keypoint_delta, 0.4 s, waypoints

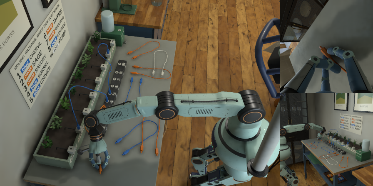R -190 1234 539, 9 80 -59, -11 60 79, 19, tips 0 27 106, 12 4 145, -12 3 144. Base. Camera 2072, 0 77 64, 100 -1 0

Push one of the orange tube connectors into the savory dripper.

R501500500496508512500490488t500500500i489499496m510502496 B500500500
